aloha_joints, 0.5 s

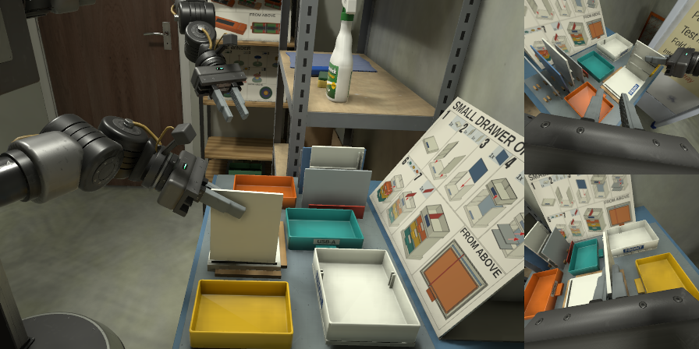R joints 63 29 -81 106 -20 -68 -82, 655 -98 992, 86 14 -49, 16 -99 0, 4. L joints 102 48 -119 116 -16 -15 -80, 596 159 1065, 55 -60 -59, -74 -68 0, 29. Torso joints 791. Base. Camera 766 -617 1332, -12 88 -46, 99 16 4
[1.786, 0.838, -2.081, 2.020, -0.273, -0.264, -1.395, 0.26, 1.092, 0.508, -1.416, 1.853, -0.352, -1.192, -1.435, 0.04, 0.791, 0.000, 0.000, 0.000]

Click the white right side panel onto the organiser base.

[1.786, 0.838, -2.081, 2.020, -0.272, -0.264, -1.395, 0.26, 1.099, 0.514, -1.435, 1.846, -0.328, -1.180, -1.443, 0.00, 0.791, 0.000, 0.000, 0.000]
